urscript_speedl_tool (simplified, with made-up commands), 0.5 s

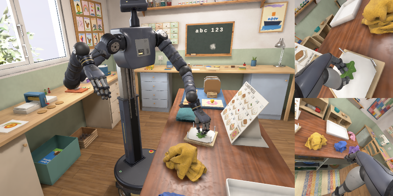R -225 258 813, 0 100 0, 69 0 -73, 96, tips 15 -12 123, 21 106 124, 4 106 125, -13 107 122, -28 104 102. L 302 591 994, 0 100 0, -52 0 86, 13, tips 16 -33 124, 24 -61 125, 6 -61 125, -10 -40 66, -22 -39 60. Base. Camera 629, -2 34 94, 100 5 0

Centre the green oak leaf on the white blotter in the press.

right: speedl(in_tool([0.001, 0.000, 0.000, 0.00, 0.00, 0.00]), a=5)
right: rq_move(0)
right: set_thumb([0.000, 0.000, 0.000])
right: set_index([0.000, 0.000, 0.000])
right: set_middle([0.000, 0.000, 0.000])
right: set_ring([0.000, 0.000, 0.000])
right: set_little([0.000, 0.000, 0.000])
left: speedl(in_tool([0.000, -0.001, -0.044, 0.00, 0.00, 0.00]), a=5)
left: rq_move(214)
left: set_thumb([-0.001, 0.002, 0.001])
left: set_index([0.000, 0.000, 0.000])
left: set_middle([0.000, 0.000, 0.000])
left: set_ring([0.000, 0.000, 0.000])
left: set_little([0.000, 0.000, 0.000])
set_base([0.000, 0.000, 0.000])
